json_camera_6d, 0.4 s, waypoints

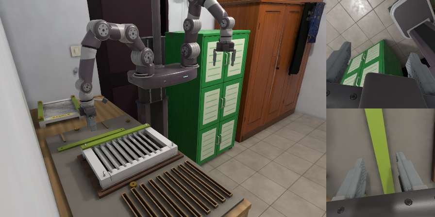R -376 95 1063, 3 92 40, 57 32 -76, 50. L 360 -268 1206, 2 92 39, -99 -4 16, 94. Base. Camera 592, -2 -92 -39
{"right": {"position": [-0.376, 0.095, 1.063], "rotation": [0.822, -0.248, 0.512, 0.568, 0.316, -0.760], "gripper": 0.050}, "left": {"position": [0.360, -0.268, 1.206], "rotation": [-0.160, 0.391, -0.906, -0.987, -0.045, 0.155], "gripper": 0.094}, "base": [0.000, 0.000, 0.000]}

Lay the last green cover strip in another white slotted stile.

{"right": {"position": [-0.374, 0.157, 1.090], "rotation": [0.823, -0.244, 0.514, 0.568, 0.315, -0.760], "gripper": 0.050}, "left": {"position": [0.360, -0.268, 1.206], "rotation": [-0.160, 0.392, -0.906, -0.987, -0.045, 0.155], "gripper": 0.094}, "base": [0.000, 0.000, 0.000]}
